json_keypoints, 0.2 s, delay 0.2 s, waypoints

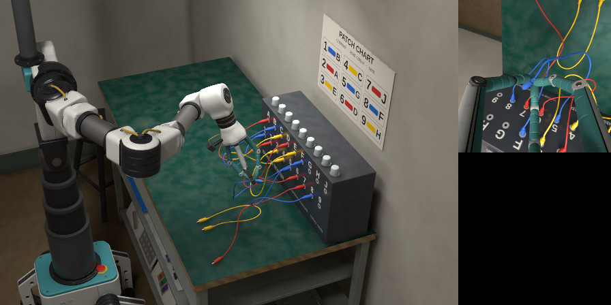R 559 -412 181, 30 -29 -91, 29 94 -20, 4, tips 0 -15 198, 2 3 196, -6 4 198. Base. Camera -80 -1931 1489, 28 76 -59, 94 -35 0
{"arm": {"points": [523.3, -377.6, 289.9, 555.7, -423.4, 183.1, 562.7, -400.6, 178.2], "thumb": [0.0, -14.9, 197.6], "index": [1.7, 2.9, 196.2], "middle": [-6.5, 3.9, 198.4]}, "base": [0.0, 0.0, 0.000]}

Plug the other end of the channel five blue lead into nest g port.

{"arm": {"points": [592.1, -434.1, 309.0, 642.0, -463.3, 203.3, 638.3, -441.9, 198.0], "thumb": [0.0, -3.4, 194.2], "index": [-7.8, -4.2, 191.8], "middle": [8.6, -5.2, 191.3]}, "base": [0.1, -0.3, 0.000]}
